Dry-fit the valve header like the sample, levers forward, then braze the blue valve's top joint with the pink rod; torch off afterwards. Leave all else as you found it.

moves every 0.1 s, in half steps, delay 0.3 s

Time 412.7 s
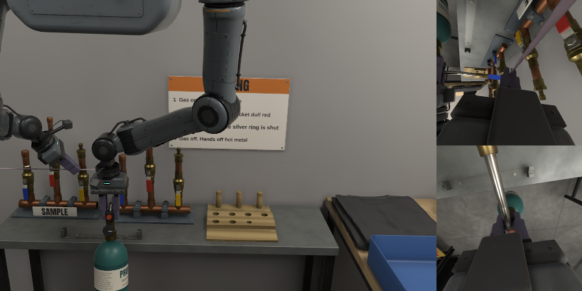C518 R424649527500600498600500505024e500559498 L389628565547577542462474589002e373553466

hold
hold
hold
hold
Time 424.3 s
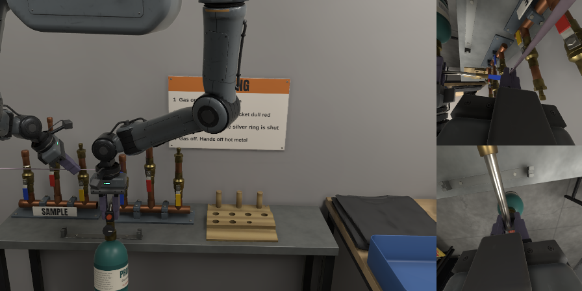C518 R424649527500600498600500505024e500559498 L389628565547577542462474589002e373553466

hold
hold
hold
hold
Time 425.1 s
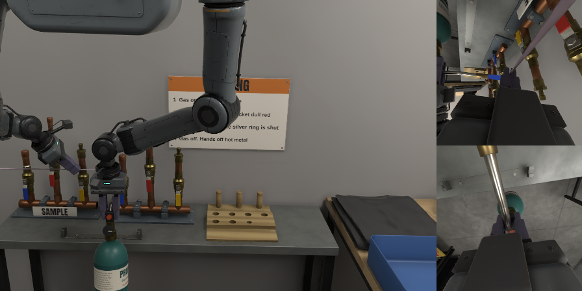C518 R424649527500600498600500505024e500559498 L389628565547577542462474589002e373553466

hold
hold
hold
hold
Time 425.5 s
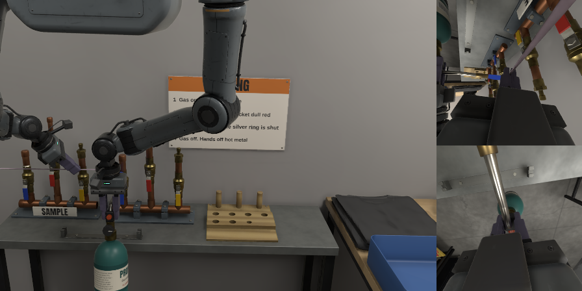C518 R424649527500600498600500505024e500559498 L389628565547577542462474589002e373553466

hold
hold
hold
hold
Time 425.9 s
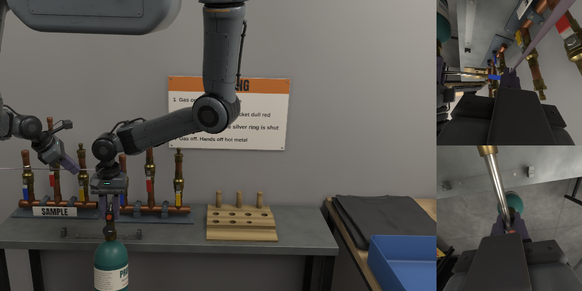C518 R424649527500600498600500505024e500559498 L389628565547577542462474589002e373553466

hold
hold
hold
hold
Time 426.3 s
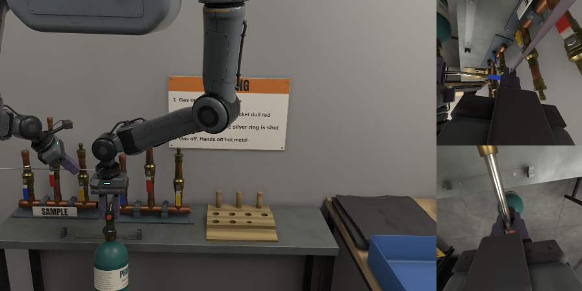C518 R424649527500600498600500505024e500559498 L389628565547577542462474589002e373553466

hold
hold
hold
hold
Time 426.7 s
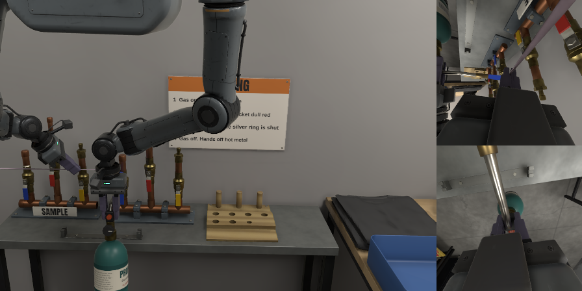C518 R424649527500600498600500505024e500559498 L389628565547577542462474589002e373553466

hold
hold
hold
hold
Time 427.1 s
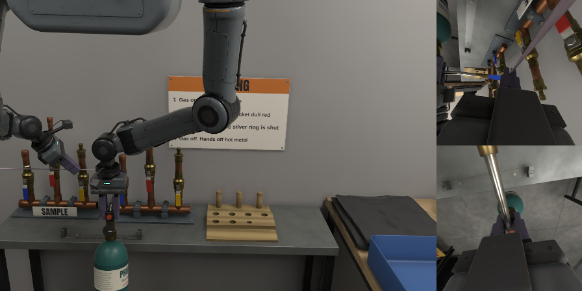C518 R424649527500600498600500505024e500559498 L389628565547577542462474589002e373553466

hold
hold
hold
hold
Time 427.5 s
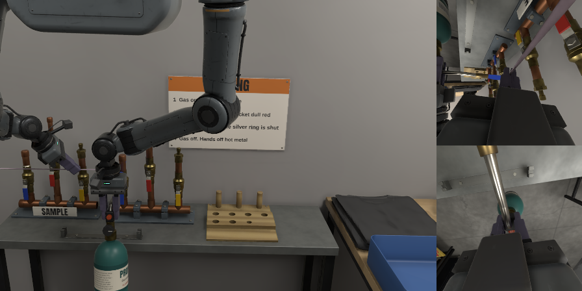C518 R424649527500600498600500505024e500559498 L389628565547577542462474589002e373553466

hold
hold
hold
hold
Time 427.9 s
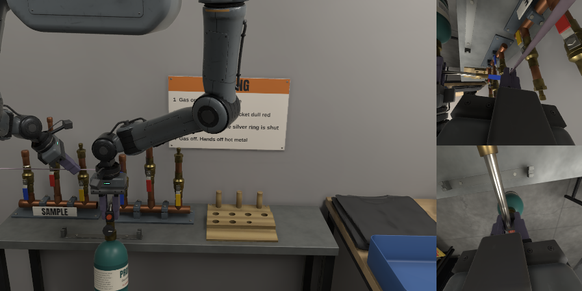C518 R424649527500600498600500505024e500559498 L389628565547577542462474589002e373553466

hold
hold
hold
hold
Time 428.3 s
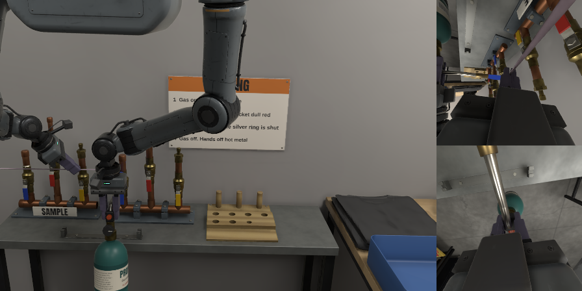C518 R424649527500600498600500505024e500559498 L389628565547577542462474589002e373553466

hold
hold
hold
hold
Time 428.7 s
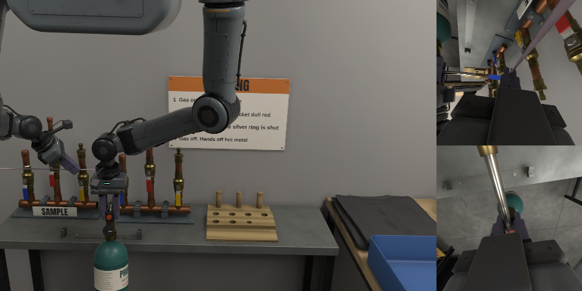C518 R424649527500600498600500505024e500559498 L389628565547577542462474589002e373553466

hold
hold
hold
hold
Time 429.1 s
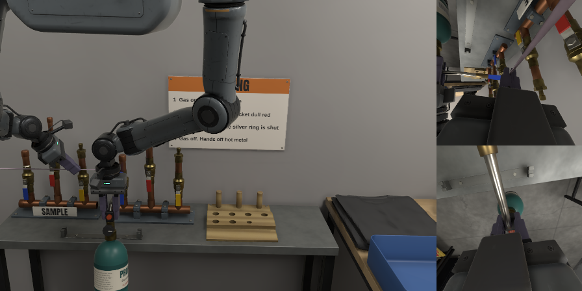C518 R424649527500600498600500505024e500559498 L389628565547577542462474589002e373553466

hold
hold
hold
hold
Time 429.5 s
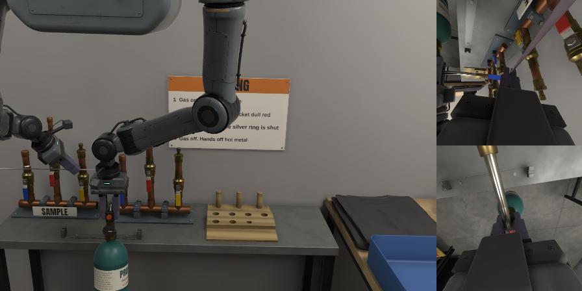C518 R424649527500600498600500505024e500559498 L389628565547577542462474589002e373553466

hold
hold
hold
hold
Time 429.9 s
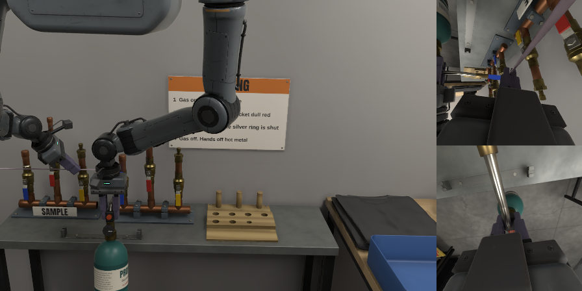C518 R424649527500600498600500505024e500559498 L389628565547577542463474589002e373553466

hold
hold
hold
hold
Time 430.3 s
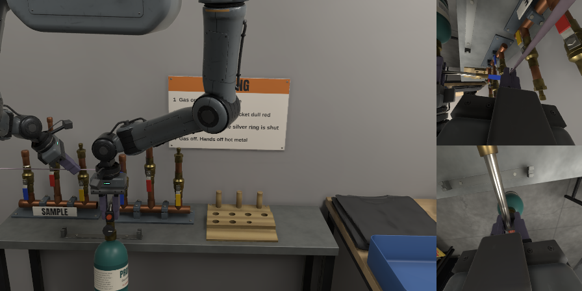C518 R424649527500600498600500505024e500559498 L389628565547577542463474589002e373553466

hold
hold
hold
hold
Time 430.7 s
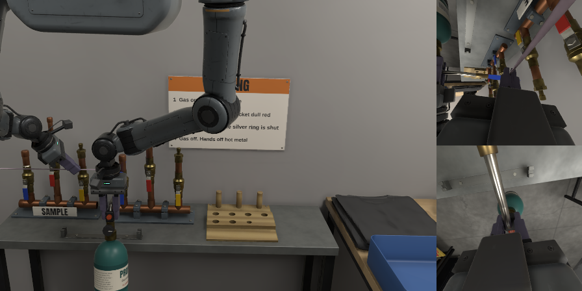C518 R424649527500600498600500505024e500559498 L389628565547577542463474589002e373553466

hold
hold
hold
hold
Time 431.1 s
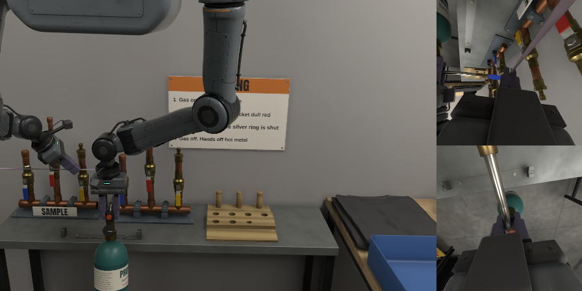C518 R424649527500600498600500505024e500559498 L389628565547577542463474589002e373553466

hold
hold
hold
hold
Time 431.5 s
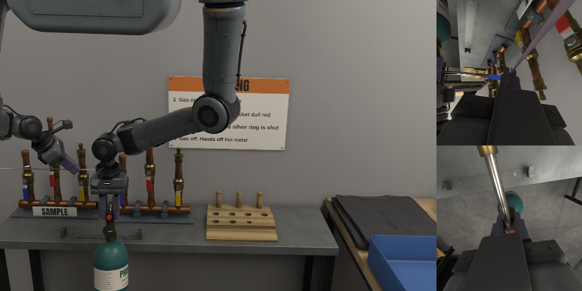C518 R424649527500600498600500505024e500559498 L389628565547577542463474589002e373553466

hold
hold
hold
hold
